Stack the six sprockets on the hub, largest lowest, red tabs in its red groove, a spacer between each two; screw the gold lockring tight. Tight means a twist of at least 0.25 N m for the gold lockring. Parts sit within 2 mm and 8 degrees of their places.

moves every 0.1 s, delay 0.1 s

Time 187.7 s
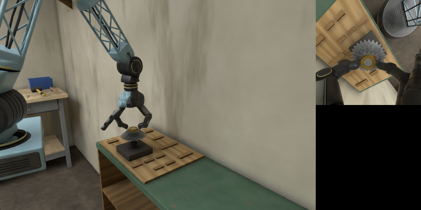C516 R470590482500600500400500495043t500466658i530624657m500532660r470625657e418433426

R499500500500463500500t500503500i500501500m500497500r500500501
R500500500500479500500t500504501m500496501
R500500500500492500500t500499501m500497502r500501499
Rt500499500m500499500
Rt500503498i500497503m500494497r500499500
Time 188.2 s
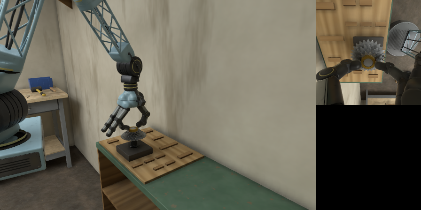C516 R470590481500600500417500444034t500470658i530625657m500526660r470623658e421434422

Rt500506497i500493506m500491495r500497502
R500500500500500500500i500493506r500496503
R500500500500511500500t500508497i500493506m500489495r500498502
R501500501500530500500i500492506m500488495
R501500501500542500500t500509497i500494504m500487495r500501499
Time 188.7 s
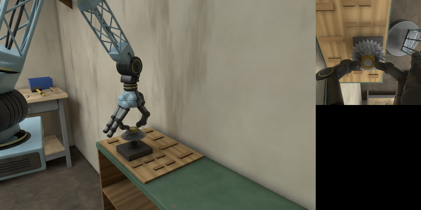C516 R470590481500600500414500449033t500470658i530618663m500526660r470614666e421434423

R501500501500546500500i500497502m500486494r500499500
R501500501500546500500t500509496i500496503m500485494
R501500501500545500500i500494504m500484493r500501499
R501500500500545500500
R501500500500545500500t500510495i500497502m500483492r500503498
